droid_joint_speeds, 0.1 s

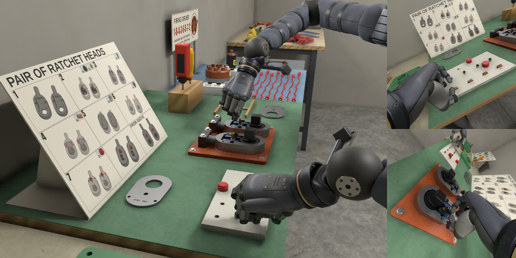R joints 105 71 -121 115 96 -31 -34, 494 -254 41, 25 -6 -97, 39 92 5, 0, tips 18 38 106, 19 56 108, 6 44 74, -10 40 66, -22 39 60. L joints 34 62 -43 110 74 -40 14, 531 208 27, 6 -38 -92, -89 40 -22, 4, tips 18 -33 106, 18 -61 108, 6 -43 74, -10 -40 66, -22 -39 60. Torso joints 680. Base. Camera 681 778 422, -6 -93 -37, -100 6 0

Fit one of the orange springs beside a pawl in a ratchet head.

[0.00, 0.00, 0.00, 0.00, 0.00, 0.00, 0.00, 1.00, 0.000, 0.000, 0.000, 0.000, 0.000, 0.000, 0.000, 0.000, 0.000, 0.000, 0.000, 0.000, 0.000, 0.000, 0.000, 0.00, 0.00, 0.00, 0.00, 0.00, 0.00, 0.00, 0.96, 0.000, 0.000, 0.000, 0.000, 0.000, 0.000, 0.000, 0.000, 0.000, 0.000, 0.000, 0.000, 0.000, 0.000, 0.000, 0.000, 0.000, 0.000, 0.00]
